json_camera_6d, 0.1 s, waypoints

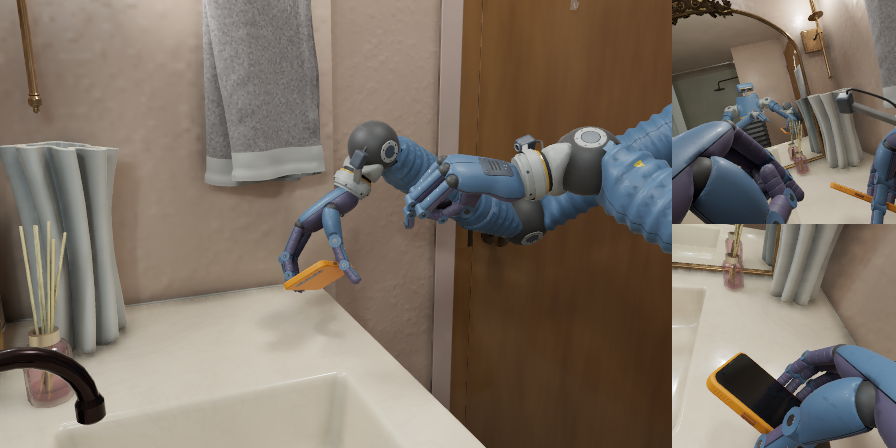R -15 88 901, 10 96 -26, -94 17 29, 81, tips 15 -6 143, 22 91 142, 6 91 142, -11 91 138. L 106 -3 777, -63 59 49, 77 40 50, 0, tips 22 -47 90, 16 -42 142, 7 -34 81, -9 -32 71. Camera 389, -2 -97 -23
{"right": {"position": [-0.015, 0.088, 0.901], "rotation": [-0.319, -0.214, -0.923, -0.943, 0.172, 0.286], "gripper": 0.081, "thumb": [0.015, -0.006, 0.143], "index": [0.022, 0.091, 0.142], "middle": [0.006, 0.091, 0.142], "ring": [-0.011, 0.091, 0.138]}, "left": {"position": [0.106, -0.003, 0.777], "rotation": [-0.102, -0.698, 0.709, 0.766, 0.399, 0.504], "gripper": 0.000, "thumb": [0.022, -0.047, 0.090], "index": [0.016, -0.042, 0.142], "middle": [0.007, -0.034, 0.081], "ring": [-0.009, -0.032, 0.071]}}

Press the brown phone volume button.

{"right": {"position": [-0.016, 0.082, 0.879], "rotation": [-0.443, -0.221, -0.869, -0.885, 0.260, 0.385], "gripper": 0.066, "thumb": [0.016, 0.026, 0.147], "index": [0.021, 0.066, 0.139], "middle": [0.006, 0.078, 0.141], "ring": [-0.011, 0.085, 0.138]}, "left": {"position": [0.089, -0.003, 0.801], "rotation": [0.002, -0.632, 0.775, 0.730, 0.530, 0.431], "gripper": 0.000, "thumb": [0.022, -0.047, 0.090], "index": [0.016, -0.042, 0.142], "middle": [0.007, -0.034, 0.081], "ring": [-0.009, -0.032, 0.070]}}
